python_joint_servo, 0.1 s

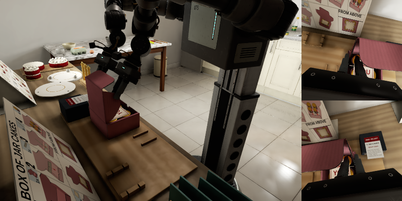R joints 100 25 -113 114 -53 -31 -29, 576 -113 202, 53 22 -82, 38 -93 0, 18. L joints 109 -9 -123 111 -74 -20 44, 521 50 202, 55 14 -82, 24 -97 0, 18. Torso joints 777. Base. Camera 626 727 528, -31 -83 -46, -94 34 1
right.servo_j([1.738, 0.438, -1.974, 1.994, -0.921, -0.546, -0.510])
right.gripper.move(0.018)
left.servo_j([1.907, -0.153, -2.144, 1.944, -1.289, -0.352, 0.762])
left.gripper.move(0.018)
torso.move(0.777)
base.move(0.000, 0.000, 0.000)

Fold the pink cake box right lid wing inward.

right.servo_j([1.688, 0.546, -1.947, 2.023, -0.758, -0.532, -0.731])
right.gripper.move(0.030)
left.servo_j([1.906, -0.126, -2.160, 2.039, -1.255, -0.525, 0.760])
left.gripper.move(0.030)
